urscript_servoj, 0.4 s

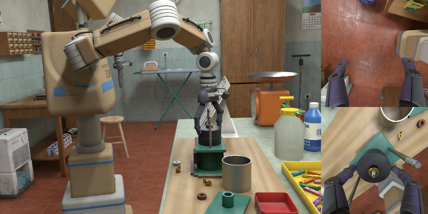R joints 113 29 -126 88 -66 20 -63, 445 -289 170, 0 0 -100, -86 -50 0, 86, tips 0 -53 146, 0 50 147. L joints -40 138 -81 79 49 42 -134, 166 714 231, 0 0 -100, 0 -100 0, 126, tips 0 75 146, 0 -74 147. Torso joints 538. Base. Camera 117 -1365 470, 14 97 -19, 99 -15 -5
servoj([1.9781, 0.5009, -2.2014, 1.5316, -1.1443, 0.3571, -1.0987]) # right
rq_move(81) # right
set_thumb([0.000, -0.053, 0.146]) # right
set_index([0.000, 0.050, 0.147]) # right
servoj([-0.6977, 2.4037, -1.4096, 1.3708, 0.8610, 0.7335, -2.3347]) # left
rq_move(0) # left
set_thumb([0.000, 0.075, 0.146]) # left
set_index([0.000, -0.074, 0.147]) # left
set_torso([0.538])
set_base([0.000, 0.000, 0.0000])

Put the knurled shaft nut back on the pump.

servoj([2.1014, 0.5037, -2.1559, 1.5675, -1.2496, 0.4447, -1.0673]) # right
rq_move(102) # right
set_thumb([0.000, -0.043, 0.146]) # right
set_index([0.000, 0.046, 0.147]) # right
set_base([0.000, 0.000, -0.0002])
